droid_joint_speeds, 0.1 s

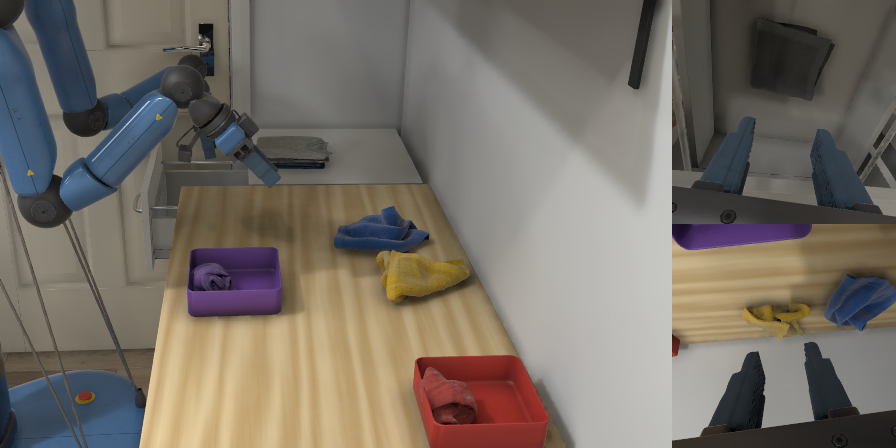R joints -4 2 134 -3 -94 -2, 528 -197 1007, 67 -1 -74, -6 100 -6, 36. L joints 42 5 101 4 -96 -42, 406 485 804, 17 7 -98, 2 100 7, 50. Torso joints 666. Base. Camera 453 -1630 1590, 13 89 -43, 99 -12 3

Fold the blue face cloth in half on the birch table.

[0.00, 0.00, 0.00, 0.00, 0.00, 0.00, 0.61, -0.06, -0.04, 0.18, 0.05, -0.07, 0.04, 0.47, 0.001, 0.000, 0.000, 0.00]
